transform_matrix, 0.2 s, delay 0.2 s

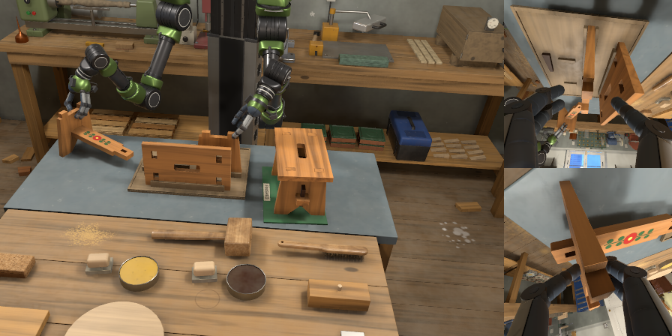R 629 -392 1019, 56 9 -82, 10 98 17, 12, tips 0 -17 144, 12 12 146, -12 13 146. L 623 248 1086, 14 -55 -82, 97 23 1, 68, tips 0 43 146, 12 -42 147, -12 -42 147. Base. Camera 1951 661 1882, -80 -21 -57, -28 96 4
right matrix: -0.822 0.100 0.560 0.629 0.178 0.980 0.086 -0.392 -0.541 0.170 -0.824 1.019; gripper: 0.012; thumb: 0.000 -0.017 0.144; index: 0.012 0.012 0.146; middle: -0.012 0.013 0.146
left matrix: -0.182 0.974 0.137 0.623 0.801 0.227 -0.553 0.248 -0.570 0.009 -0.822 1.086; gripper: 0.068; thumb: 0.000 0.043 0.146; index: 0.012 -0.042 0.147; middle: -0.012 -0.042 0.147
base: 0.000 0.000 0.000

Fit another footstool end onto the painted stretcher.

right matrix: -0.822 0.100 0.560 0.629 0.181 0.979 0.091 -0.393 -0.539 0.177 -0.823 1.018; gripper: 0.001; thumb: 0.000 0.009 0.132; index: 0.012 -0.012 0.133; middle: -0.012 -0.011 0.133
left matrix: -0.182 0.974 0.136 0.626 0.801 0.227 -0.553 0.233 -0.570 0.009 -0.822 1.065; gripper: 0.051; thumb: 0.000 0.034 0.146; index: 0.012 -0.034 0.147; middle: -0.012 -0.033 0.147
